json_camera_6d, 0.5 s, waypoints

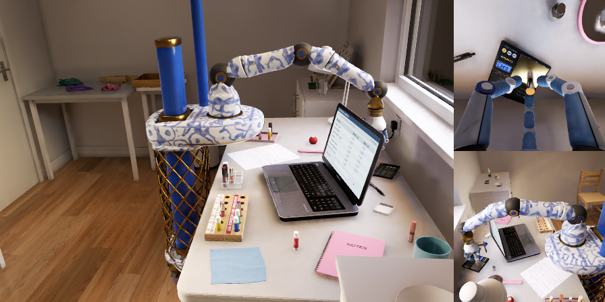R 603 -6 1579, 5 93 36, 61 -32 73, 30, tips 0 -23 147, 20 12 146, -21 12 147. Base. Camera 695, -5 -93 -37
{"arm": {"position": [0.603, -0.006, 1.579], "rotation": [-0.791, -0.182, 0.584, 0.609, -0.320, 0.726], "gripper": 0.030, "thumb": [0.000, -0.023, 0.147], "index": [0.020, 0.012, 0.146], "middle": [-0.021, 0.012, 0.147]}, "base": [0.000, 0.000, 0.000]}

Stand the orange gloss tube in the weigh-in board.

{"arm": {"position": [0.603, -0.006, 1.579], "rotation": [-0.791, -0.182, 0.584, 0.609, -0.320, 0.726], "gripper": 0.017, "thumb": [0.000, -0.015, 0.147], "index": [0.014, 0.009, 0.146], "middle": [-0.013, 0.008, 0.147]}, "base": [0.000, 0.000, 0.000]}
